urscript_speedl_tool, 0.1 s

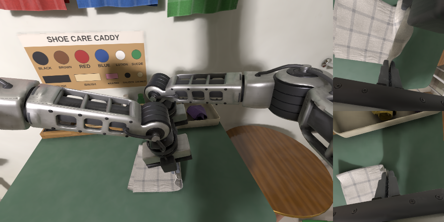R 26 405 391, 22 97 12, 97 -23 6, 4. L 24 407 267, 23 96 13, 97 -24 6, 2. Base. Head -10 37. Camera 1264, 0 60 80, 100 0 0

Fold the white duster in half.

speedl(in_tool([0.006, -0.090, -0.019, -0.22, 0.06, -0.01]), a=5) # right
rq_move(255) # right
speedl(in_tool([0.007, -0.101, -0.024, -0.25, 0.11, 0.03]), a=5) # left
rq_move(255) # left
set_base([0.000, 0.000, 0.00])
set_head([0.00, 0.00])
